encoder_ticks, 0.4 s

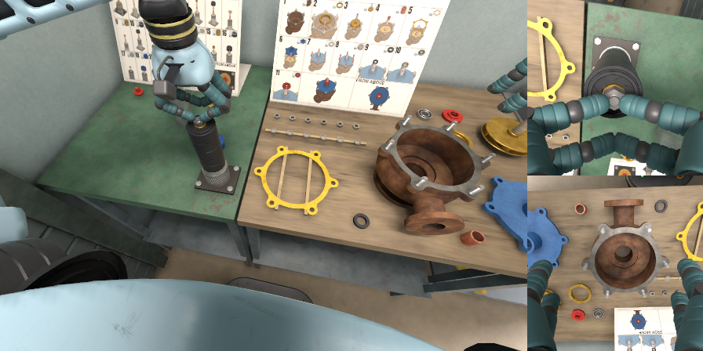R joints 136 61 -101 99 -62 115 132, 402 -299 1120, 0 0 -100, 0 100 0, 112, tips 19 -66 131, 19 66 131, -19 66 131, -19 -66 131. L joints 117 55 -93 117 113 -100 -18, 389 189 1013, 0 0 -100, -15 99 0, 6, tips 19 10 110, 19 -12 110, -19 -5 107, -19 5 107. Torso joints 603. Base. Camera 119 15 1288, 52 11 -85, 21 -98 0
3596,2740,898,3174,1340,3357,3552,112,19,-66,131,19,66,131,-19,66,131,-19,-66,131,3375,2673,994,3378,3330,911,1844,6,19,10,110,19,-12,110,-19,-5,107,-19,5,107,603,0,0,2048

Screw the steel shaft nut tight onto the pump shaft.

3596,2741,898,3174,1340,3357,3551,112,19,-66,131,19,66,131,-19,66,131,-19,-66,131,3323,2644,1055,3389,3319,901,1211,0,19,-1,101,19,4,97,-19,6,97,-19,-6,97,602,0,0,2048
